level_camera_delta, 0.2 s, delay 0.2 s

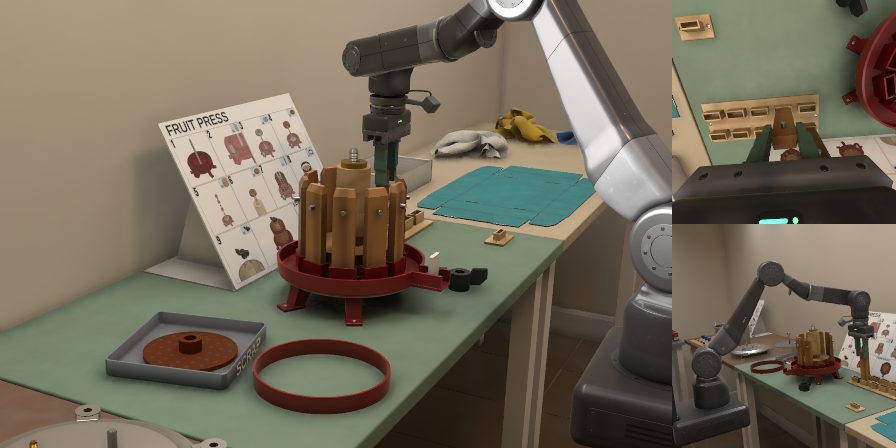R 101 401 1690, 0 100 0, -46 0 -89, 33. Base. Camera 542, 1 28 96, 100 -2 0

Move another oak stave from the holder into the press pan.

R500478499500500500467 B500500500
